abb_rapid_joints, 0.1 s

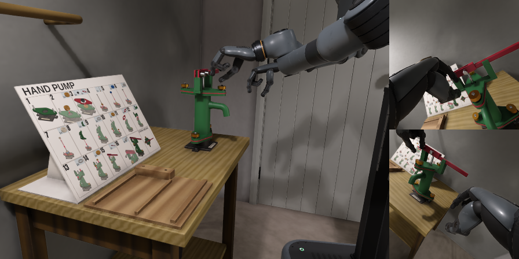R joints -32 47 -32 137 -21 -41 64, 381 -176 176, 24 20 -95, 97 0 25, 24, tips 17 19 123, 26 74 125, 6 44 75, -13 40 66. L joints 32 53 -75 121 -30 -68 103, 526 58 253, 54 -14 -83, -84 -1 -55, 8, tips 17 -29 123, 25 -63 125, 6 -44 75, -13 -41 67. Torso joints 751. Base. Camera 472 1016 326, 13 -96 -26, -99 -14 1
T_ROB_R: MoveAbsJ [-32.0,46.6,-31.5,136.7,-20.7,-41.3,64.2], vmax, fine, tool0;
T_ROB_R: g_MoveTo 24.0;
T_ROB_R: Set_thumb [16.7,18.5,123.5];
T_ROB_R: Set_index [26.0,74.3,125.3];
T_ROB_R: Set_middle [5.6,43.8,74.6];
T_ROB_R: Set_ring [-13.1,40.1,66.3];
T_ROB_L: MoveAbsJ [32.0,52.9,-74.6,121.5,-29.9,-67.8,103.2], vmax, fine, tool0;
T_ROB_L: g_MoveTo 7.8;
T_ROB_L: Set_thumb [16.6,-29.4,123.3];
T_ROB_L: Set_index [25.0,-63.5,124.8];
T_ROB_L: Set_middle [5.6,-43.8,74.6];
T_ROB_L: Set_ring [-13.1,-40.5,67.0];
Set_torso [750.9];
Set_base [0.0,0.0,0.0];

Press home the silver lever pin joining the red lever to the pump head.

T_ROB_R: MoveAbsJ [-32.0,46.6,-31.5,136.6,-20.7,-41.2,64.2], vmax, fine, tool0;
T_ROB_R: g_MoveTo 24.1;
T_ROB_R: Set_thumb [17.5,18.2,123.3];
T_ROB_R: Set_index [26.1,74.6,125.4];
T_ROB_R: Set_middle [5.6,43.3,74.7];
T_ROB_R: Set_ring [-13.4,40.9,65.5];
T_ROB_L: MoveAbsJ [32.0,55.8,-73.8,121.4,-29.4,-65.1,104.4], vmax, fine, tool0;
T_ROB_L: g_MoveTo 7.6;
T_ROB_L: Set_thumb [16.3,-29.2,123.8];
T_ROB_L: Set_index [24.7,-62.8,125.1];
T_ROB_L: Set_middle [5.6,-43.8,74.5];
T_ROB_L: Set_ring [-13.1,-40.5,67.1];
Set_base [-0.1,0.0,0.0];
